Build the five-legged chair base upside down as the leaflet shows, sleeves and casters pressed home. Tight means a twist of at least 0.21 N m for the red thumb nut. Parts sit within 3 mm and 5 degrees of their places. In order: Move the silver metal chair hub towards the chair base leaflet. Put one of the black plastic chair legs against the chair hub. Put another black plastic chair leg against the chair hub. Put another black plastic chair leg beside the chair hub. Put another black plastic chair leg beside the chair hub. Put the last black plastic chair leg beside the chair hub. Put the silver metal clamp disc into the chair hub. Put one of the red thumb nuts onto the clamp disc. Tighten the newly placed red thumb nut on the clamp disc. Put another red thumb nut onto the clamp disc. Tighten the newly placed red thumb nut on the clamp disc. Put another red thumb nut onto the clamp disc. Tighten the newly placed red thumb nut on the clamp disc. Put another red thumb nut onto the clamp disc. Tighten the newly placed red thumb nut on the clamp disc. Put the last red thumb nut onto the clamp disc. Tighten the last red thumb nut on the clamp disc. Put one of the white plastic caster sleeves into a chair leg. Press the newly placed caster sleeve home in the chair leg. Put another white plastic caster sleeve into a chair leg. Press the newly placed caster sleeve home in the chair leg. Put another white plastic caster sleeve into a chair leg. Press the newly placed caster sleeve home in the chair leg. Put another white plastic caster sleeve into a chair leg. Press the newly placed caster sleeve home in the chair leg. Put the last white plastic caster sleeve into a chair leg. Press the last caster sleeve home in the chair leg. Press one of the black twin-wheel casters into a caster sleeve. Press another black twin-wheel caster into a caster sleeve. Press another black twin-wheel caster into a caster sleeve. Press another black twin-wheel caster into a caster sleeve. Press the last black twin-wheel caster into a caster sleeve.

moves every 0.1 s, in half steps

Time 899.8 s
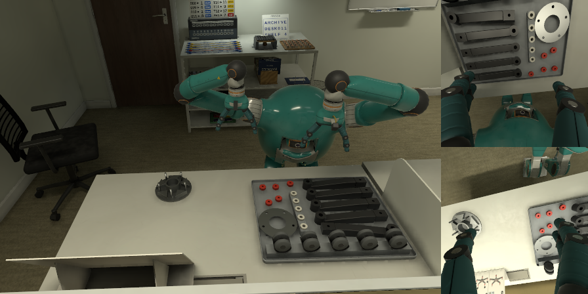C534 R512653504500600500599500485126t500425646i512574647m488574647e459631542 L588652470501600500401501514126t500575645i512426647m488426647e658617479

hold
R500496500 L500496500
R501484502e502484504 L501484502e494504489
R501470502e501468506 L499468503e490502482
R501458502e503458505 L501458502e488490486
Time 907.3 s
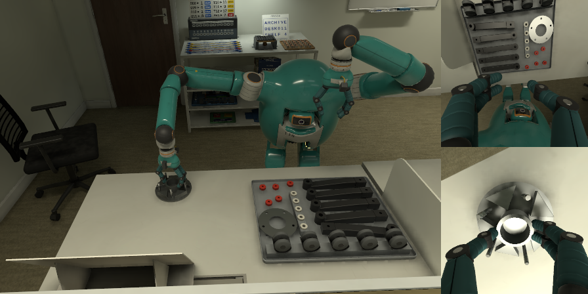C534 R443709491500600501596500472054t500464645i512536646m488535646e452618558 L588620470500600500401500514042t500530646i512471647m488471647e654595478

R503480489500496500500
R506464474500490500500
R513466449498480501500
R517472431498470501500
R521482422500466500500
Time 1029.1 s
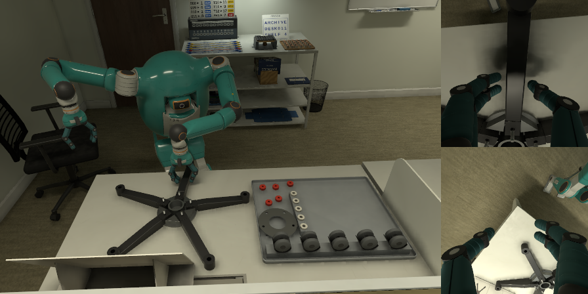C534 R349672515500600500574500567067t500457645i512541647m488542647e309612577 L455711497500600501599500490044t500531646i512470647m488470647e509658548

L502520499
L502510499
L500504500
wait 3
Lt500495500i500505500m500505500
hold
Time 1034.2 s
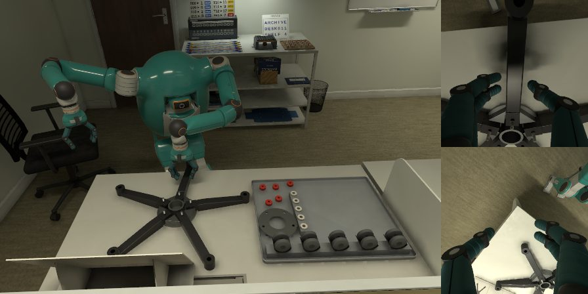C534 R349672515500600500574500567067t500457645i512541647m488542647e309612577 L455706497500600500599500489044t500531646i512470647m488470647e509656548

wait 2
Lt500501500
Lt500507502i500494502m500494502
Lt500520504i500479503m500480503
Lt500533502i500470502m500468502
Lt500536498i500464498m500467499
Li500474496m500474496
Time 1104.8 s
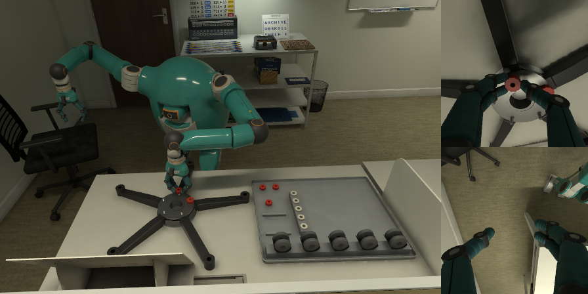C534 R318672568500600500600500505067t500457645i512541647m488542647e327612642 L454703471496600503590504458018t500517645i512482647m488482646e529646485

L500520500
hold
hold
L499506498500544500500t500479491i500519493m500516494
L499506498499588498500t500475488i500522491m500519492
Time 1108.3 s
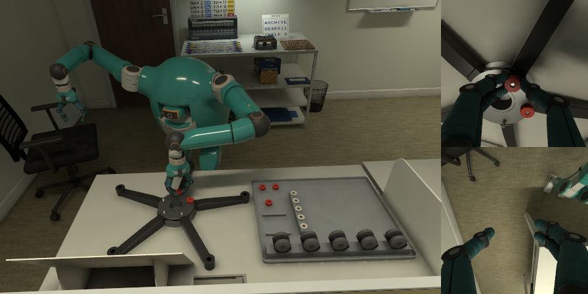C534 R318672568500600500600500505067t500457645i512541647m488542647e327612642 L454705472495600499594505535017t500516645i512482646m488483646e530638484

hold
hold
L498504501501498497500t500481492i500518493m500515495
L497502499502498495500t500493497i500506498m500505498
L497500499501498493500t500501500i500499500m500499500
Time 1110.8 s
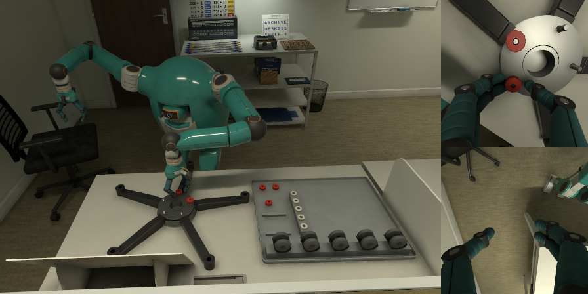C534 R318672568500600500600500505067t500457645i512541647m488542647e327612642 L453705471499600500441500419032t500525646i512476647m488476647e527641484

L500500500500392500500
L500500500500392500500
L503500501501392502500e500500500
L502500499501392502500
L502500499500392500500
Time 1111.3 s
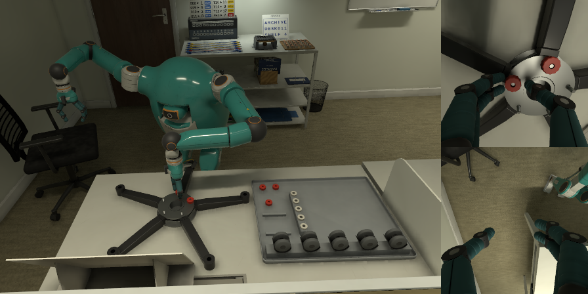C534 R318672568500600500600500505067t500457645i512541647m488542647e327612642 L453705471500600500539500408032t500525646i512476647m488476647e527643484

L501500502500392500500
L501500502501392502500
L500500500501392502500e500502500
L500502500501398502500
L500500500500436500500
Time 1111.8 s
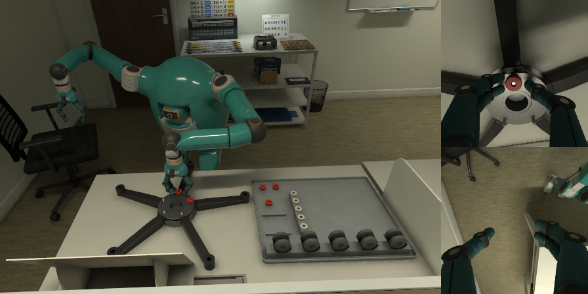C534 R318672568500600500600500505067t500457645i512541647m488542647e327612642 L454705471500600499598500479032t500525646i512476647m488476647e527644484

L501500502
hold
hold
Lt500496500i500504500m500504500
L498498501500502500500t500495500i500505500m500505500
Lt500495500i500505500m500505500
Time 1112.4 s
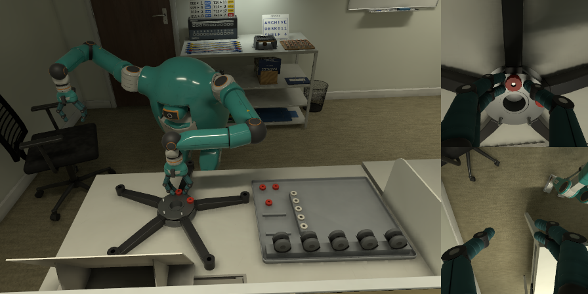C534 R318672568500600500600500505067t500457645i512541647m488542647e327612642 L453704472500600499598500482027t500522646i512478647m488479647e527644484

L499498503500504500500t500495500i500505500m500505500
L499500503500506500500t500499500i500505500m500505500
L498500501500510500500i500505500m500505500
L500500500500524500500t500497499i500501499m500501499
L500500500502542499500t500486495i500507497m500507497
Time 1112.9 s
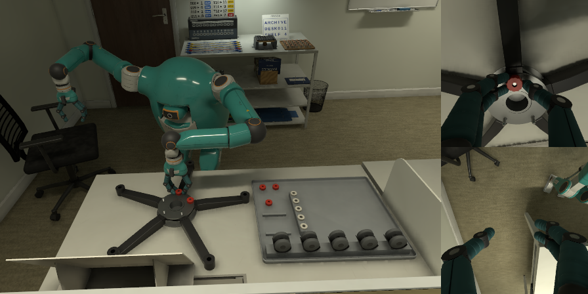C534 R318672568500600500600500505067t500457645i512541647m488542647e327612642 L453704472500600499596500472021t500521646i512483647m488483647e527644484

L500502500502570499500t500476490i500515494m500514494
L499502498500594500500t500471486i500521491m500520491
L498502501498604501500e500490500
L498504501500604500500m500520491
L498506501500604500500m500520492
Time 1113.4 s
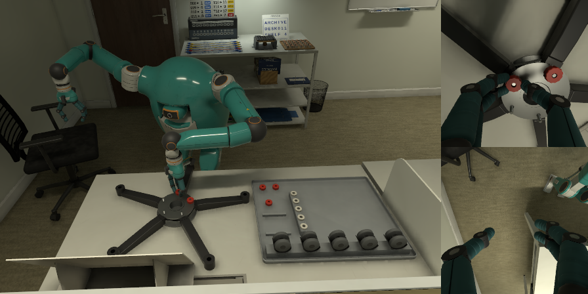C534 R318672568500600500600500505067t500457645i512541647m488542647e327612642 L453705472500600500543500410017t500518645i512484646m488484646e527643484

L498506501500606500500
L498506501499606498500
L498508501499604498500
L498508501500604500500
L498508501500606500500e499494498
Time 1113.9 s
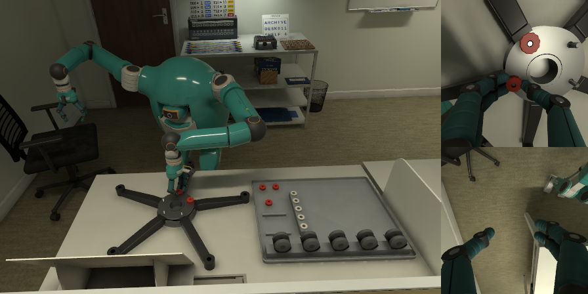C534 R318672568500600500600500505067t500457645i512541647m488542647e327612642 L453705472500600500448500414017t500518645i512484646m488484646e527642484

L498508501499606498500e499492498
L499508503499606498500e497496499
L499508503500604500500
L501508502500604500500
L500508500500606500500
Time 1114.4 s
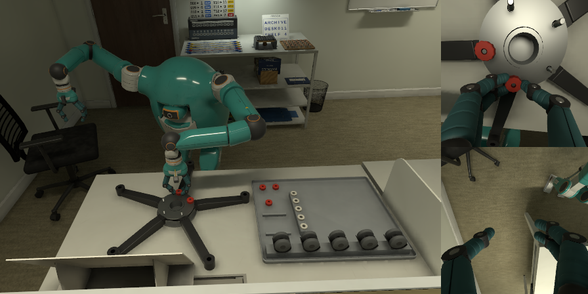C534 R318672568500600500600500505067t500457645i512541647m488542647e327612642 L453705472500600500400500497017t500518645i512484646m488484646e526640483

L500508500499606498500
L500508500499604498500
L500508500500604500500
L500508500502606499500e502492499
L500508500500606500500
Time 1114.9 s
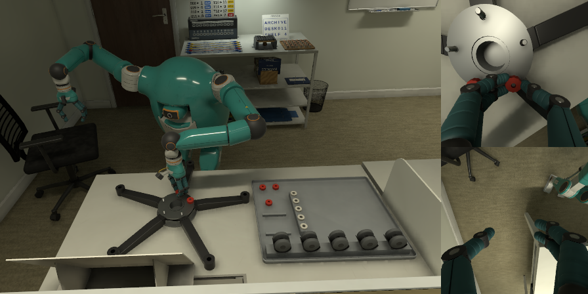C534 R318672568500600500600500505067t500457645i512541647m488542647e327612642 L453705472500600500444500583017t500518645i512484646m488484646e526639483

L502508499500604500500
L502508499500606500500
L500508500499604498500
L500508500499606498500
L501508497502604499500
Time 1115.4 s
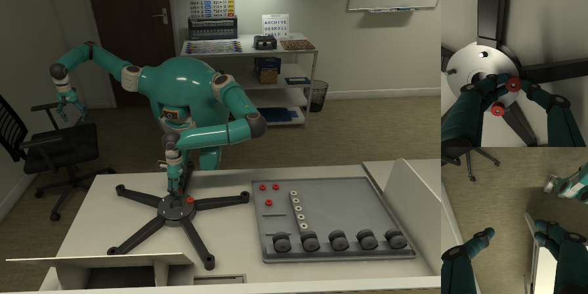C534 R318672568500600500600500505067t500457645i512541647m488542647e327612642 L453705472500600499539500592017t500518645i512484646m488484646e527639483

L501508497502604499500e500494500
L499508498499606498500
L499508498499598498500
L499508498500560500500
hold
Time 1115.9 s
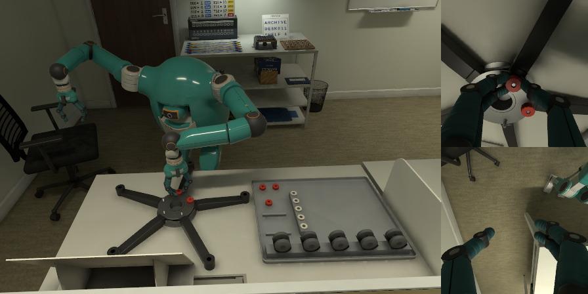C534 R318672568500600500600500505067t500457645i512541647m488542647e327612642 L454705472500600500595500532017t500518645i512484646m488484646e527637483

L499508498500504500500
hold
hold
L499504498t500480491i500516494m500515494
L499502498501496502500t500493497i500506498m500505498
L499500498501494502500t500501500i500499500m500499500
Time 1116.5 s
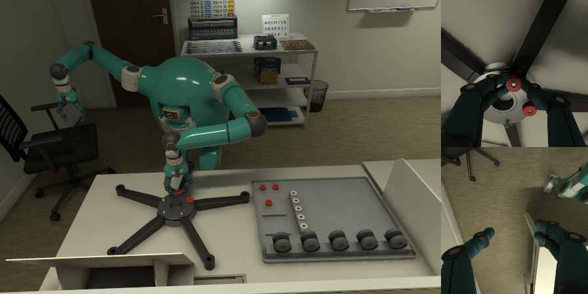C534 R318672568500600500600500505067t500457645i512541647m488542647e327612642 L453705472500600500595500530018t500519645i512484646m488484646e527637483

L500498500500488500500t500502500i500498500m500498500
L498498501500454500500t500502500i500497500m500497500
L498498501501418502500t500503500i500496500m500496500
L498500501501402502500t500504500i500495500m500495500
L500500500500400500500t500504500e497498499
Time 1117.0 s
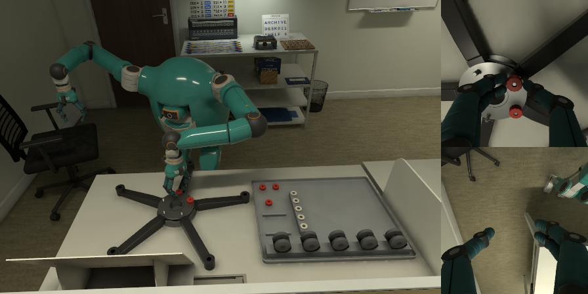C534 R318672568500600500600500505067t500457645i512541647m488542647e327612642 L453704472499600500567501574027t500523645i512479646m488479646e527638483

L500502500502398499500t500502500
L498500501501398502500
L498500501501398502500
L500500500500400500500
L500500500500400500500
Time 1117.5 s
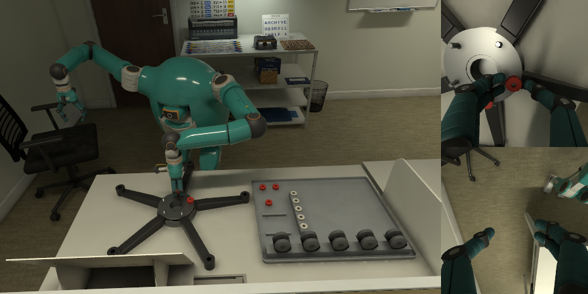C534 R318672568500600500600500505067t500457645i512541647m488542647e327612642 L453704472500600500478500597032t500525645i512477646m488476646e527639483

L497500499500398500500e497498499
L497500499500398500500
L499500498501400502500
L502502499501398502500
L502500499500398500500
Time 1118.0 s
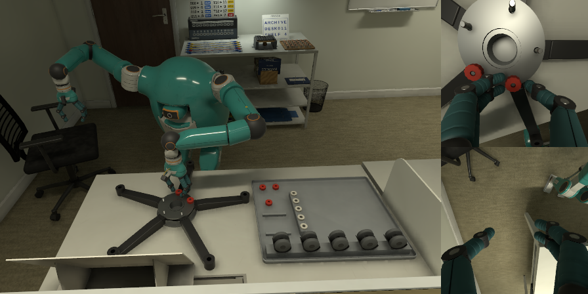C534 R318672568500600500600500505067t500457645i512541647m488542647e327612642 L453704472500600500407500537032t500525645i512477646m488476646e526640483

L500500500500400500500
L499500498500400500500e495498498
L499500498500400500500
L500500500501400502500
L502502499501398502500
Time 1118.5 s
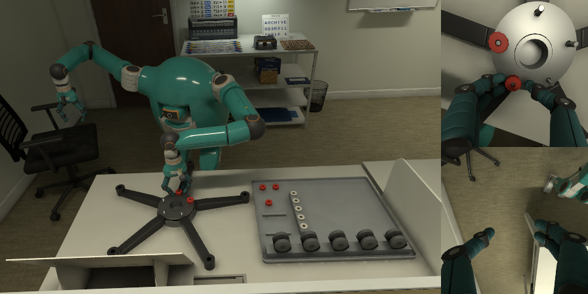C534 R318672568500600500600500505067t500457645i512541647m488542647e327612642 L453704472500600500411500454032t500525645i512477646m488476646e526641483

L502500499500398500500
L500500500500398500500
L500500500500400500500e500500500
L500500500500398500500
L502500499501398502500
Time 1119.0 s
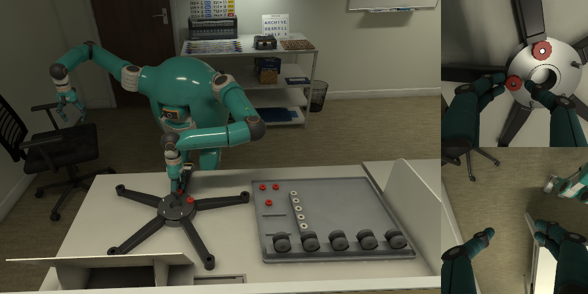C534 R318672568500600500600500505067t500457645i512541647m488542647e327612642 L453704471501600500488500401032t500525645i512477646m488476646e526642483

L503500501501400502500
L503500501500400500500
L501500502500398500500e500500500
L498500501501398502500
L500500500501400502500
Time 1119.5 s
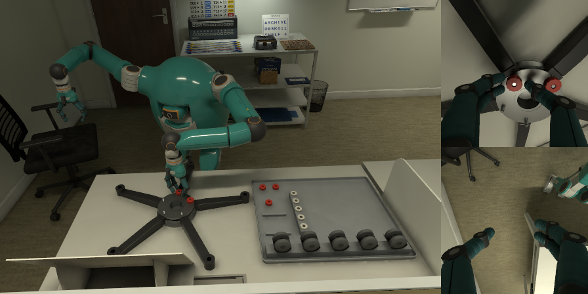C534 R318672568500600500600500505067t500457645i512541647m488542647e327612642 L453704472500600500574500433032t500525645i512477646m488476646e527643484

L501500502500406500500
L501500502500442500500
L500500500500480500500
hold
hold
L500502500t500496500i500504500m500503500
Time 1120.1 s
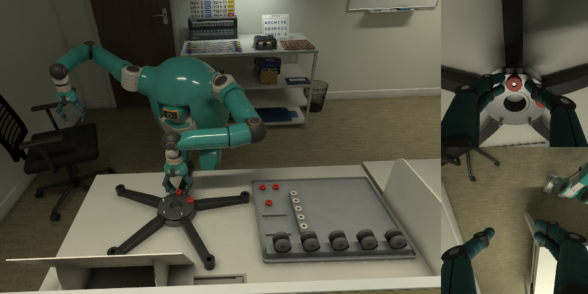C534 R318672568500600500600500505067t500457645i512541647m488542647e327612642 L453704472500600500598500482032t500525645i512477646m488476646e527644484

Lt500495500m500504500
L500502500500502500500t500495500i500504500m500504500
L499500498500504500500t500495500i500504500m500504500
L499500498500506500500t500500501i500504500m500504500
L500500500500510500500t500501500i500504500m500504500
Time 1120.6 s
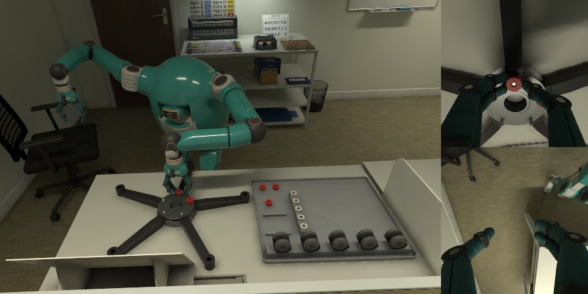C534 R318672568500600500600500505067t500457645i512541647m488542647e327612642 L453705472500600500598500479022t500521646i512482647m488481646e527644484

L500500500500524500500i500499500m500504500
L500500500500542500500t500498499i500501500m500499500
L502502499500570500500t500487496i500508497m500506498e499492498
L500504500500594500500t500477491i500517494m500513495
L500504500499602498500t500476489i500519492m500517493
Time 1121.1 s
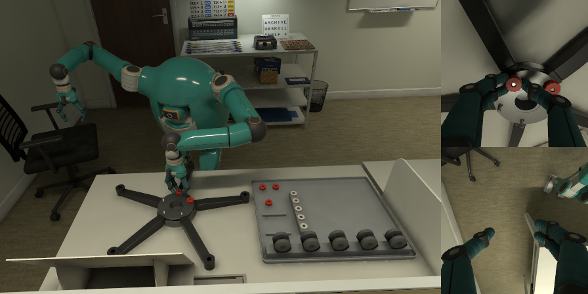C534 R318672568500600500600500505067t500457645i512541647m488542647e327612642 L453705472500600500574500433019t500519645i512482646m488484646e527643484

L500504500499604498500t500474487i500521491m500519492
L498504501499606498500t500474487i500522491m500519492
L498506501500604500500i500521491
L498506501500604500500e497492499
L500508500499604498500
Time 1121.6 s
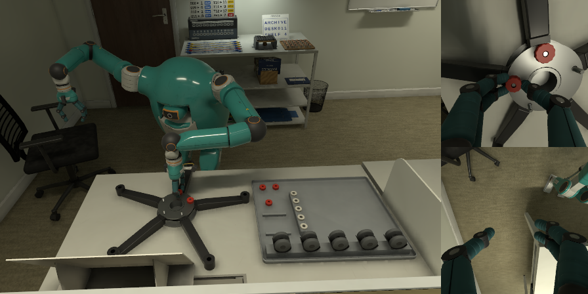C534 R318672568500600500600500505067t500457645i512541647m488542647e327612642 L453705472500600500485500401017t500518645i512483646m488484646e527642483

L498508501499606498500
L498508501499606498500
L500508500500604500500
L501508502500604500500
L501508502499604498500
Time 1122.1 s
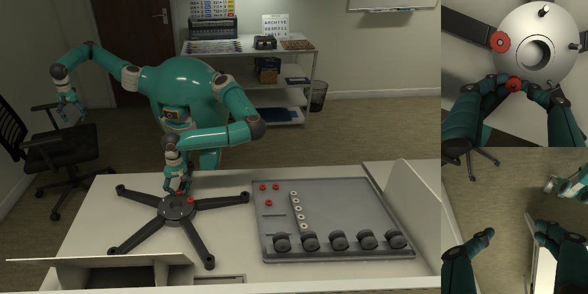C534 R318672568500600500600500505067t500457645i512541647m488542647e327612642 L453705472500600500409500459017t500518645i512483646m488484646e526641483

L501508502499604498500e497492499
L501508502499606498500
L501508502500604500500
L500508500500604500500
L502508499500604500500
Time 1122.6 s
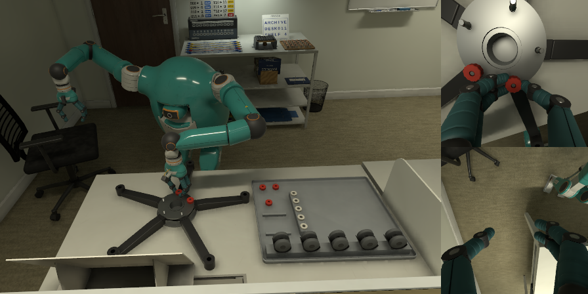C534 R318672568500600500600500505067t500457645i512541647m488542647e327612642 L453705472500600499416500554017t500518645i512483646m488484646e526639483

L502508499500604500500
L502508499499604498500
L502508499499606498500
L502508499499606498500e497494499
L502508499502606499500e502492499
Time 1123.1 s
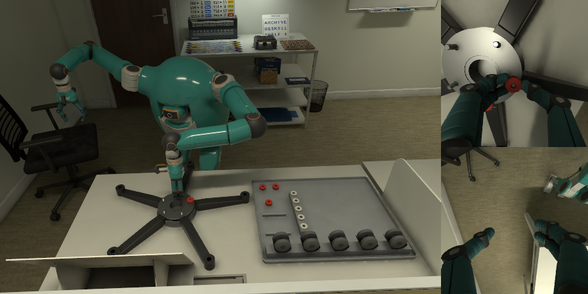C534 R318672568500600500600500505067t500457645i512541647m488542647e327612642 L453705472500600499490501599017t500518645i512483646m488484646e527638483

L502508499502604499500
L502506499500604500500
L501508497500606500500
L501508497499604498500
L499508498499596498500
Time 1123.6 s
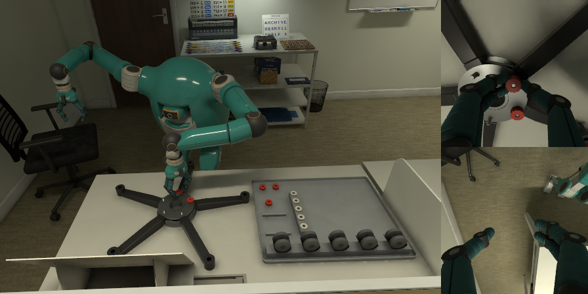C534 R318672568500600500600500505067t500457645i512541647m488542647e327612642 L454705472499600500584501555017t500518645i512483646m488484646e527638483

L499508498500560500500
L500506500500522500500
hold
Lt500475488m500520491
Lt500481492i500516494m500515494
L499504498502498499500t500493498i500506499m500505499
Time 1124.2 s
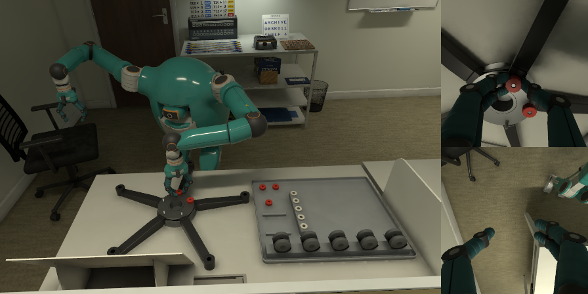C534 R318672568500600500600500505067t500457645i512541647m488542647e327612642 L454705472500600500595501530017t500518645i512483646m488484646e527638483

L499502498t500501500i500499500m500499500
L500500500500496500500t500502500i500498500m500498500
L500498500500488500500t500502500i500497500m500497500
L500498500500452500500t500503500i500496500m500496500e500492500
L498498501501412502500
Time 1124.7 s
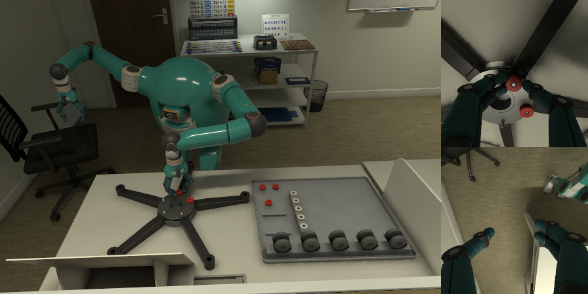C534 R318672568500600500600500505067t500457645i512541647m488542647e327612642 L453705472500600500589500546025t500522645i512480646m488481646e527637483

L498498501501396502500m500497500
L500502500500394500500t500501500i500498500m500497500
L500500500500392500500t500501500
L498500501501390502500t500501500
L498500501501392502500t500501500i500499500e497498499
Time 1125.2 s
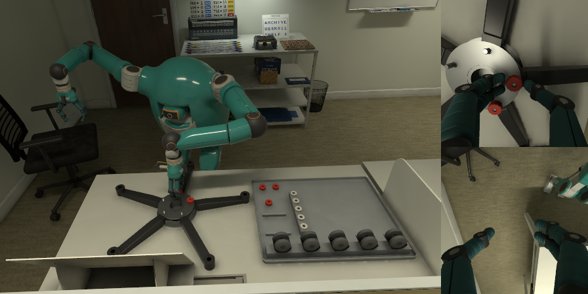C534 R318672568500600500600500505067t500457645i512541647m488542647e327612642 L453705472499600500509500600030t500524645i512477646m488477646e527638483

L498502501500392500500
L499500498500392500500
L499500498501394502500
L499500498501394502500
L500500500500392500500
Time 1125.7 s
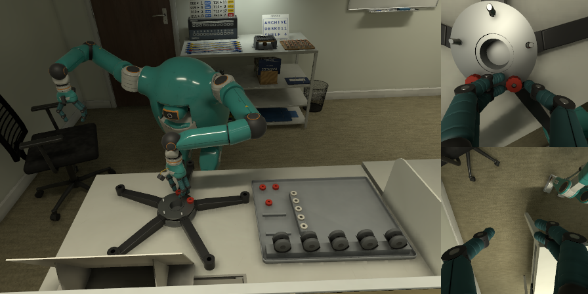C534 R318672568500600500600500505067t500457645i512541647m488542647e327612642 L453705472499600500420500560031t500525645i512476646m488477646e527639483

L500500500500390500500e497498499
L499500498500392500500
L499500498500394500500
L500502500501392502500
L501500497501392502500
